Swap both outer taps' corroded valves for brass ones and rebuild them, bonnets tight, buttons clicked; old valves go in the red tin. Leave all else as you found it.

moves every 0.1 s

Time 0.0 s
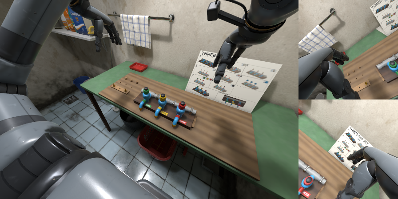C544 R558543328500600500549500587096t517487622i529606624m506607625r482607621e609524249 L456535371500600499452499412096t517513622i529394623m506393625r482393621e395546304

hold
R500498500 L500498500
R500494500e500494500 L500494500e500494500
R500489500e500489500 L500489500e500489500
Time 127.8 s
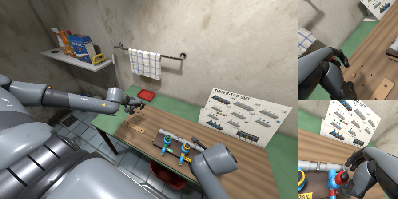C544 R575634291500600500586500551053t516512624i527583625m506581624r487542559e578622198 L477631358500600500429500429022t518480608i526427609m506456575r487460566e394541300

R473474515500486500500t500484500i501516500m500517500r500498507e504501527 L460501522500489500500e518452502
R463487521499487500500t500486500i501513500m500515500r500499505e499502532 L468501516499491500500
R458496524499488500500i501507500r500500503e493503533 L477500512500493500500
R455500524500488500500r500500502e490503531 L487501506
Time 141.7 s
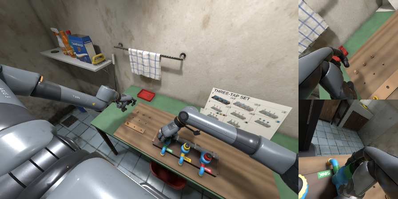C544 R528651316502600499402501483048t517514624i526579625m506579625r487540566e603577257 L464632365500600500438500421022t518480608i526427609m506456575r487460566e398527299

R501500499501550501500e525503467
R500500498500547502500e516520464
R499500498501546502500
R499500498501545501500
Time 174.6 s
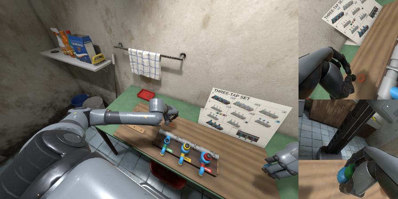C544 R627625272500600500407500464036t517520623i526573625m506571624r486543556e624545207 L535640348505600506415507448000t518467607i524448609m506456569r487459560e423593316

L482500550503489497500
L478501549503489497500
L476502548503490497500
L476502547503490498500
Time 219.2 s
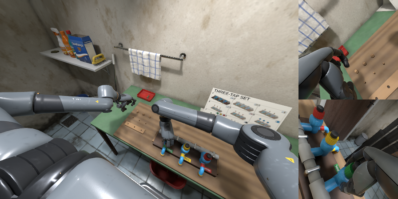C544 R528649316500600500509500400036t517521624i526574625m506572624r486543556e575571278 L464632365500600500438500421022t517481607i526427609m506456574r487460566e388546291

hold
hold
R500499499
R500494499
R500489500
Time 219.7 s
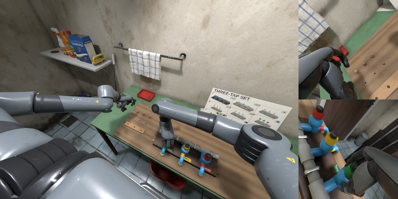C544 R528648315500600500509500400036t517521624i526574625m506572624r486543556e576571278 L464632365500600500438500421022t517481607i526427609m506456574r487460566e388546291

R500485500
R500483500
R499482499e503485503
R498483499e501481504
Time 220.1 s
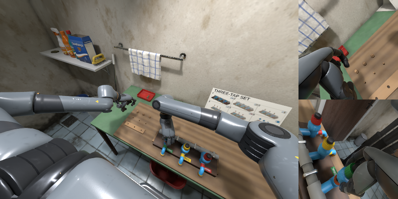C544 R527641315500600500509500400036t517521624i526574625m506572624r486543556e577567278 L464632365500600500438500421022t517481607i526427609m506456574r487460566e388546291

R499489500e500486503
Re500494501
hold
hold
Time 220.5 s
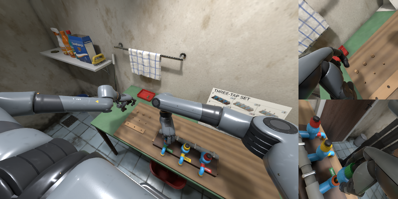C544 R527639315500600500509500400036t517521624i526574625m506572624r486543556e577563279 L464632365500600500438500421022t517481607i526427609m506456574r487460566e388546291

R501501500
R501503500
R501505500
R501506500
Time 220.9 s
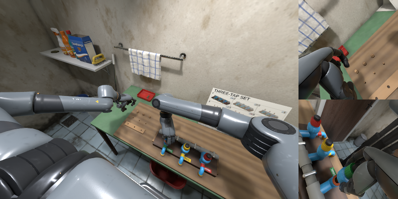C544 R528640316500600500509500400036t517521624i526574625m506572624r486543556e577564279 L464632365500600500438500421022t517481607i526427609m506456574r487460566e388546291

R501506500
R501505500
R501505500
R501505499
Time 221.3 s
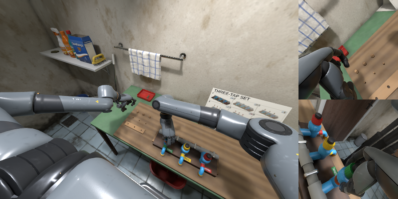C544 R528643316500600500509500400036t517521624i526574625m506572624r486543556e577565279 L464632365500600500438500421022t517481607i526427609m506456574r487460566e388546291

R501505499
R501505500
R500505500
R500505500
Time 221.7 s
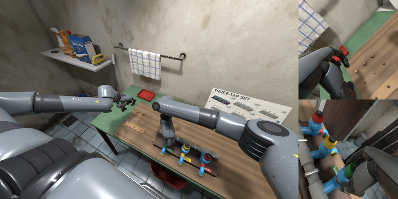C544 R528645315500600500509500400036t517521624i526574625m506572624r486543556e576566279 L464632365500600500438500421022t517481607i526427609m506456574r487460566e388546291

R500505500
R500506500
R500505500
hold
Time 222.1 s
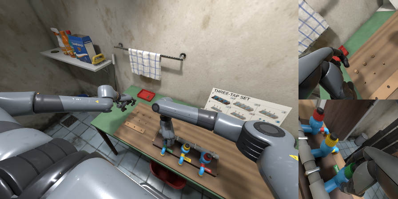C544 R528647316500600500509500400036t517521624i526574625m506572624r486543556e576568279 L464632365500600500438500421022t517481607i526427609m506456574r487460566e388546291

hold
R501500499
hold
R500501499
R500502499
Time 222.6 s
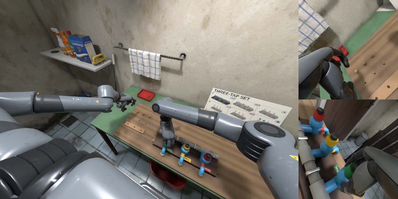C544 R528648315500600500509500400036t517521624i526574625m506572624r486543556e576568278 L464632365500600500438500421022t517481607i526427609m506456574r487460566e388546291

R500503499
R500503500
R500503500
R500503500
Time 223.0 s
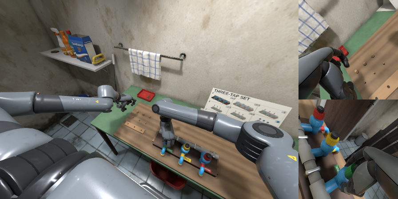C544 R528649315500600500509500400036t517521624i526573625m506572624r486543556e575569278 L464632365500600500438500421022t517481607i526427609m506456574r487460566e388546291

R500499500
hold
hold
hold
